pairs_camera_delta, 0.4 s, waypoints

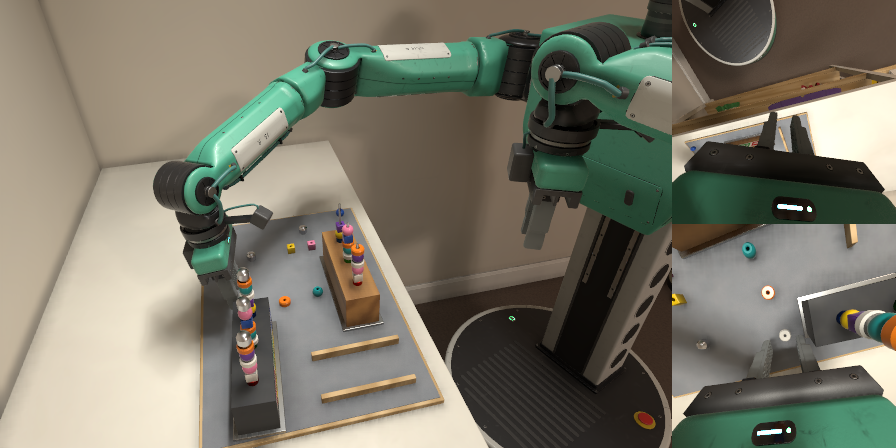R -168 114 767, 20 79 57, 11 56 -82, 36. L 248 10 579, 2 82 57, -22 56 -80, 20. Camera 587, -3 -82 -57

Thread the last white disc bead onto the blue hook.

R: position x=+0 y=+30 z=+19 rotation rx=+0.0 ry=-0.1 rz=+0.1 | L: position x=+0 y=-1 z=+0 rotation rx=-0.1 ry=+0.0 rz=+0.0
